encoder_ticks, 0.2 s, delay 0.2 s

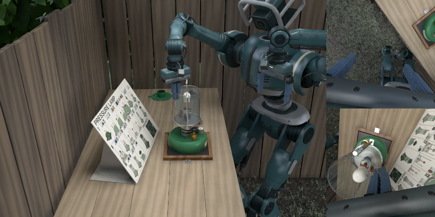R joints 122 11 -114 71 -55 86 -31, 515 -48 262, 0 -1 -100, 99 -12 0, 3. L joints -8 126 37 119 -46 93 -135, 314 273 332, 0 0 -100, 0 -100 0, 110. Torso joints 350. Base. Camera 1272 1047 881, -48 -75 -45, -83 55 -4
3433,2177,749,2856,1419,3027,1693,3,1959,3480,2469,3405,1521,3100,509,110,350,0,0,2048

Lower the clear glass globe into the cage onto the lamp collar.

3432,2181,750,2859,1420,3023,1693,15,1959,3480,2469,3404,1521,3100,509,110,350,0,0,2048
